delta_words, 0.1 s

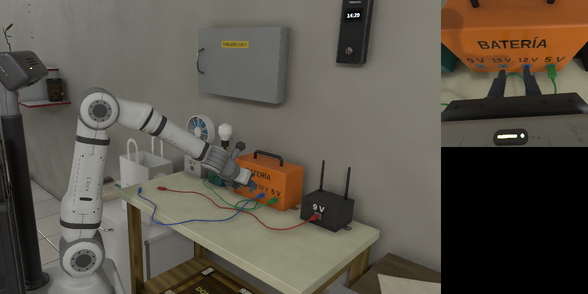R 110 472 1199, 54 60 60, 75 -2 -66, 32. Camera 551, 1 27 96, 100 -2 0

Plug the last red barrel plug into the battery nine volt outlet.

R left 32 up 8 away 10 ccw 10 tipleft 1
